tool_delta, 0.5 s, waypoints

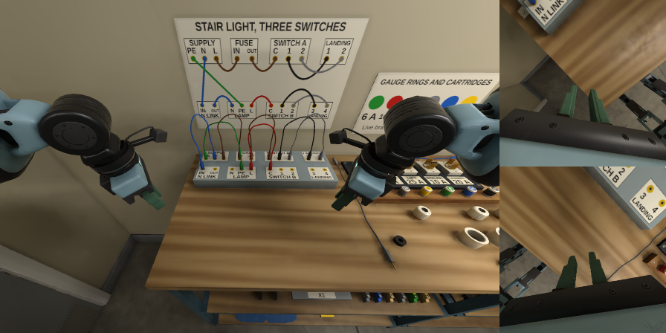R 214 330 248, -14 98 10, 57 0 82, 23. L -219 327 249, 14 98 10, 57 0 -82, 23. Base. Head 0 42. Camera 470, 0 67 74, 100 0 0

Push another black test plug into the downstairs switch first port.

R500500500 L500500500 B499445500 E500500
